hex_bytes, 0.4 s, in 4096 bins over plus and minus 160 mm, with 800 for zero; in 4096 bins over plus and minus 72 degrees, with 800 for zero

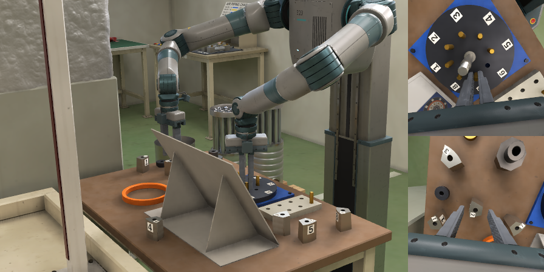R -137 646 2006, 0 100 0, 61 0 -79, 60. L 116 675 1748, 0 100 0, 100 0 2, 11. Base. Camera 725, -1 28 96, 100 3 0

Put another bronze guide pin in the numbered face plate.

80080080080080080087A8037FC7DC7F8800800CBB800800800
